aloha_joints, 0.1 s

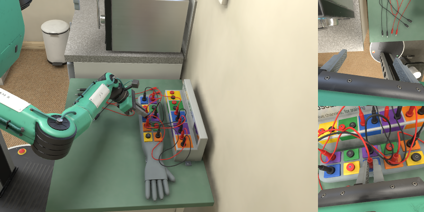R joints 74 14 -102 96 25 -69 87, 642 59 91, 71 16 -69, 23 -97 1, 11. L joints 117 77 -80 137 -57 109 -114, 320 328 411, 0 0 -100, 0 -100 0, 110. Torso joints 676. Camera 731 -821 931, -2 74 -67, 99 12 10
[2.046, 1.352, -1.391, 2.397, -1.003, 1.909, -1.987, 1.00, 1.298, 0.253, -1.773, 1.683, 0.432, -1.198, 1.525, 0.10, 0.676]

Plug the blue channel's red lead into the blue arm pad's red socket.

[2.050, 1.352, -1.388, 2.398, -0.997, 1.911, -1.983, 1.00, 1.306, 0.256, -1.763, 1.692, 0.465, -1.207, 1.508, 0.00, 0.675]
